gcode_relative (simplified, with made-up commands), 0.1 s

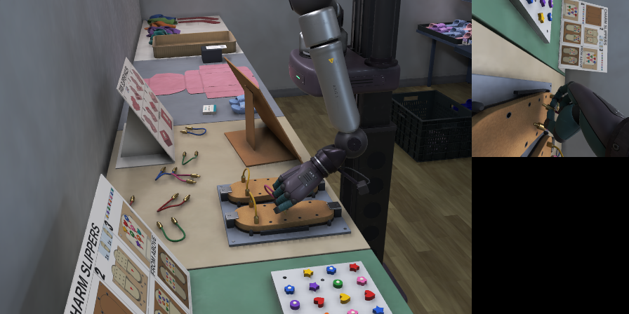R 277 397 55, 47 -48 -74, 71 71 0, 0, tips 18 39 105, 18 60 107, 6 45 63, -10 43 56, -22 41 51. Base. Camera 495 1451 689, -10 -90 -42, -99 13 -4

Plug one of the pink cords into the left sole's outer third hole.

G91 G1 X0.4 Y0.6 Z0.1 A-1.4 B-1.1 C0.0 S0.5
